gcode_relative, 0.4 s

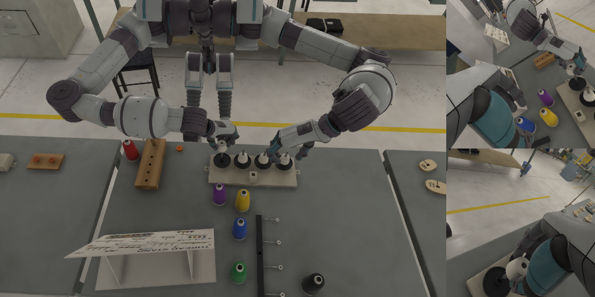R 502 101 928, -1 -1 -100, -50 87 0, 31, tips 20 31 153, 33 82 154, 9 82 155. L 684 315 1126, 1 0 -100, -8 100 0, 46, tips 21 -25 153, 34 -91 155, 9 -92 154. Base. Camera 1183 134 1850, -58 -2 -81, -5 100 0

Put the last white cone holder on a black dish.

T1 G91 G1 X-1.9 Y1.4 Z-3.9 A0.0 B0.0 C0.0 S15.6
